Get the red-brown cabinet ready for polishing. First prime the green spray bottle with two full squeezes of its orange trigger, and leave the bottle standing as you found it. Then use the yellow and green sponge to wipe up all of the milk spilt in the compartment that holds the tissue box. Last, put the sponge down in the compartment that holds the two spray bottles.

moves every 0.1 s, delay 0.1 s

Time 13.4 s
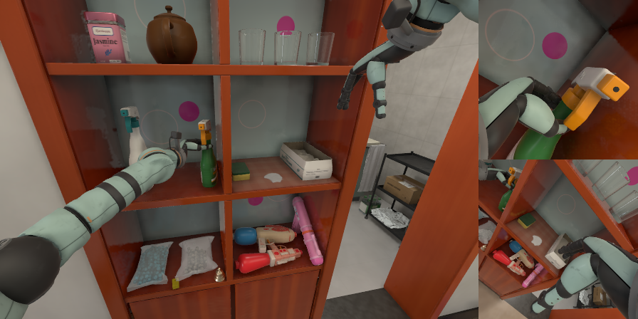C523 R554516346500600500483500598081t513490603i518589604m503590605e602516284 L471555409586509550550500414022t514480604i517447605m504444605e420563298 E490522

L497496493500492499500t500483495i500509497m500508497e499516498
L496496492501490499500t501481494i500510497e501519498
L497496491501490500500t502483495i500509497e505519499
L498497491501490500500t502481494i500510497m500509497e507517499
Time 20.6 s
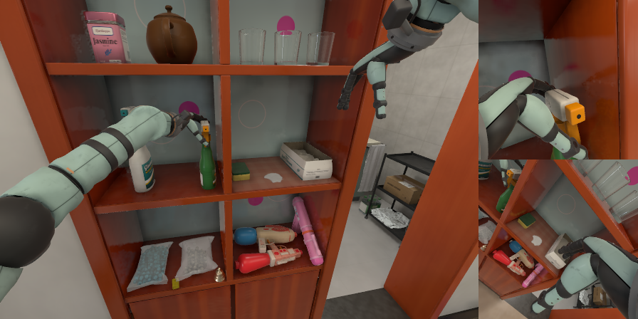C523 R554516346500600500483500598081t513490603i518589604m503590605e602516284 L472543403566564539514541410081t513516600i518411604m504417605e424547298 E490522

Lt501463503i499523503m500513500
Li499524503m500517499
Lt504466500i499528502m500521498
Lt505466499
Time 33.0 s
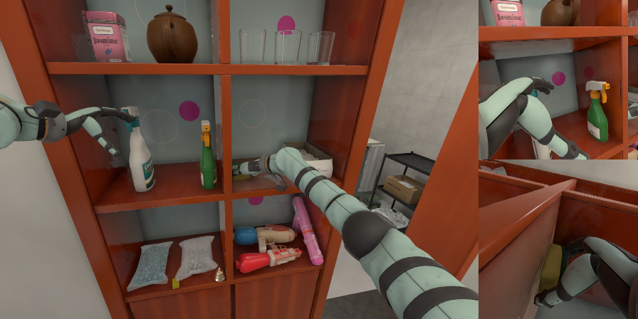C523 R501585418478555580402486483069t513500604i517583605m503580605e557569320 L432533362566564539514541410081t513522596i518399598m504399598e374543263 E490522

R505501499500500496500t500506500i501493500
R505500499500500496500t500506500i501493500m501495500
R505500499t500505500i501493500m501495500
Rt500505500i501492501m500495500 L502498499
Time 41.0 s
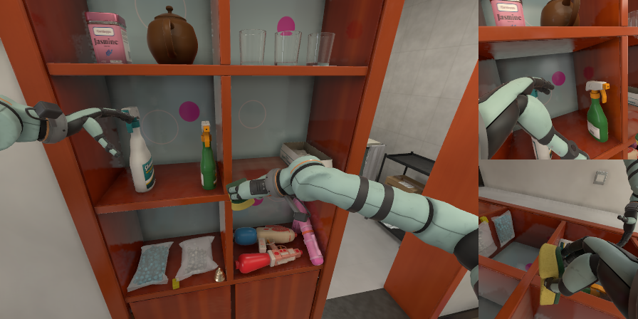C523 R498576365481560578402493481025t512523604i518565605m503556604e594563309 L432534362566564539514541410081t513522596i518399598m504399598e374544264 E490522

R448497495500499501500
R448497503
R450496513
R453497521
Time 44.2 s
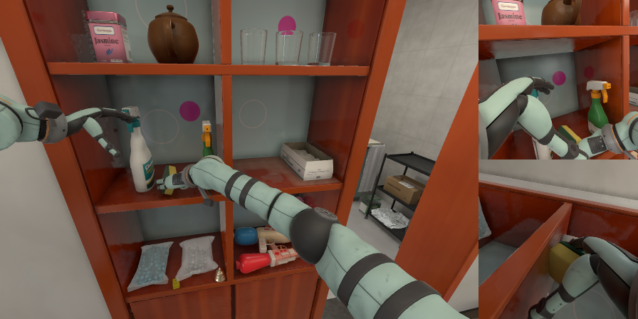C523 R447586394481560578402492482081t513482599i518598599m503596602e532565317 L432534362566564539514541410081t513522596i518399598m504399598e375543263 E490522

Rt500501500m500496502
Rt500501500m500495502
hold
hold
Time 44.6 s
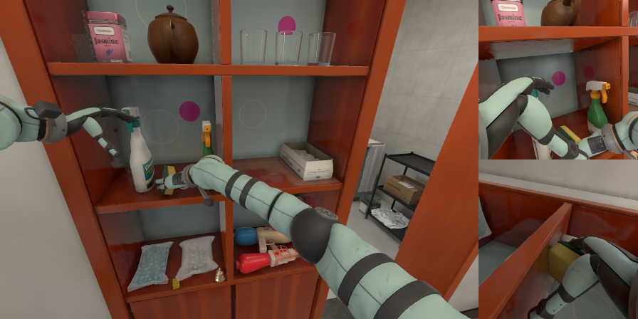C523 R447586394481560578402493482081t513482599i518597600m504598601e532565317 L432534362566564539514541410081t513522596i518399598m504399598e374543263 E490522

hold
hold
R503498498
hold
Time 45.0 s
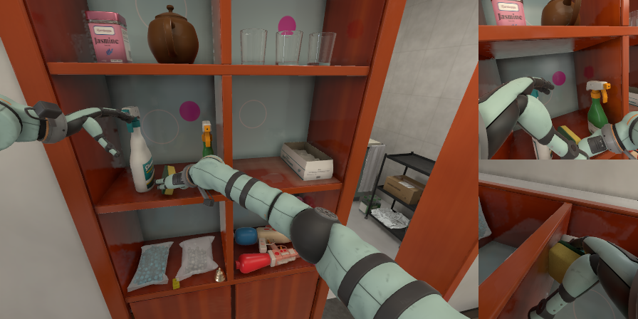C523 R447586394481560578402493482081t513482599i518597600m504597601e532565317 L432534362566564539514541410081t513522596i518399598m504399598e375543263 E490522

hold
R502499498
hold
hold
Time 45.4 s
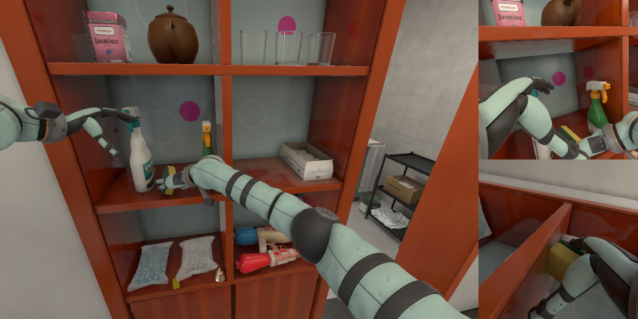C523 R447586394481560578402492482081t513482599i518597600m504597601e532565317 L432534362566564539514541410081t513522596i518399598m504399598e375543263 E490522

R503499499
hold
R503498499
R502495499
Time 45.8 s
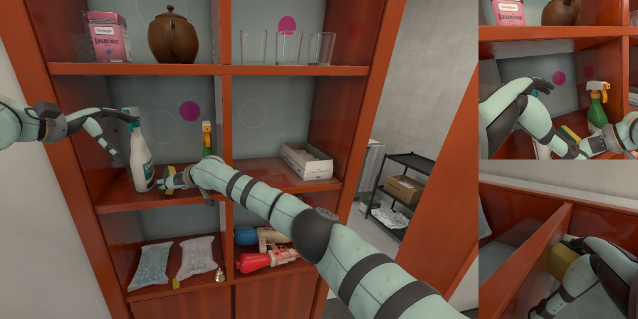C523 R447586395481560578402492482081t513482599i518597600m504597601e532566317 L432534362566564539514541410081t513522596i518399598m504399598e375543263 E490522

R502487499i500499500
R502480497
R503477488
R505477478
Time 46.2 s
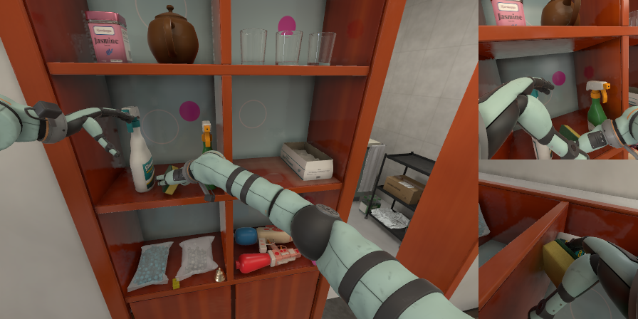C523 R448582395481560578402493482081t513483600i518596600m504597601e532563317 L432534362566564539514541410081t513522596i518399598m504399598e375543263 E490522

R508483468
R510488461
R510489459
R509490460
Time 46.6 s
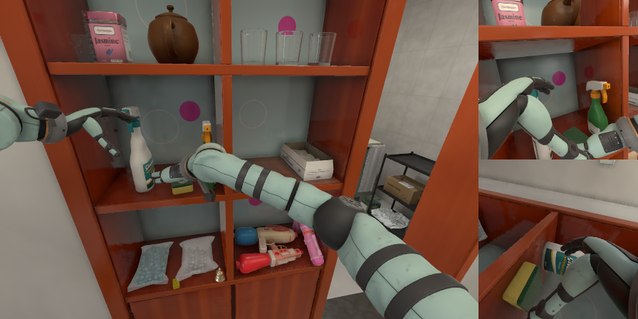C523 R450574382481559578402493482081t513482600i518596600m504597601e544561320 L433534362566564539514541410081t513522596i518399598m504399598e375543263 E490522

R507492466499500499500
R505494475
R503496486
hold
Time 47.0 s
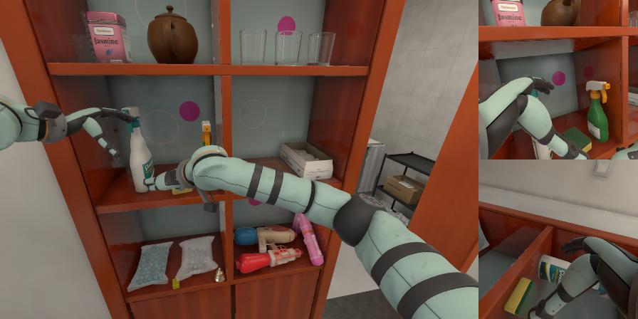C523 R452571368482560578402493483081t513482600i518596600m504597601e552560321 L432534362566564539514541410081t513522596i518399598m504399598e374543263 E490522

hold
hold
hold
hold
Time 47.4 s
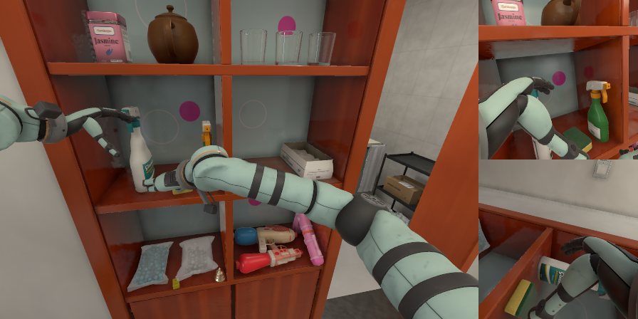C523 R453571367482560578402493482081t513482600i518596600m504597601e552560320 L432534362566564539514541410081t513522596i518399598m504399598e375543263 E490522

hold
hold
hold
hold
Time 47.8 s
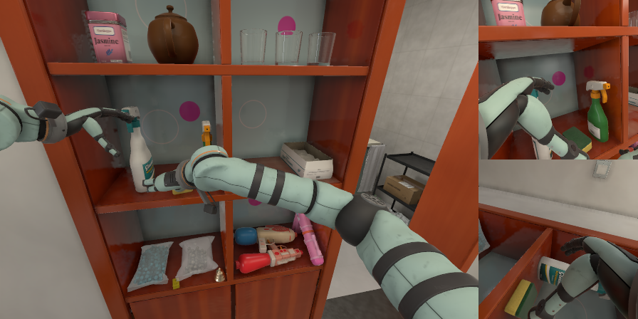C523 R453571367482560578402493482081t513482600i518596600m504597601e552560321 L432534362566564539514541410081t513522596i518399598m504399598e374543263 E490522

hold
hold
hold
hold
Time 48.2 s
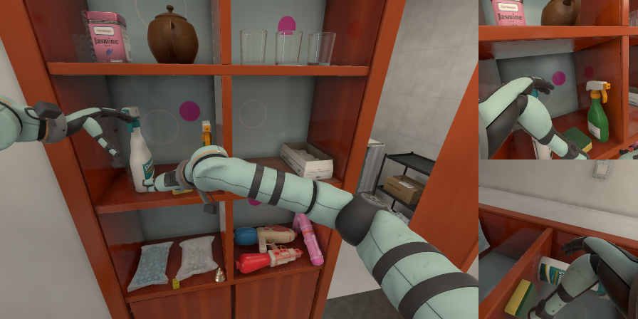C523 R453571367482560578402493482081t513482600i518596600m504597601e552560321 L432534362566564539514541410081t513522596i518399598m504399598e374543263 E490522

hold
hold
hold
hold
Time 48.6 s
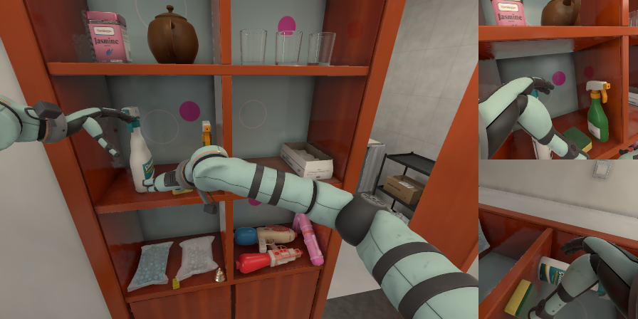C523 R453571367482560578402493482081t513482600i518596600m504597601e552560321 L432534362566564539514541410081t513522596i518399598m504399598e374543263 E490522

done
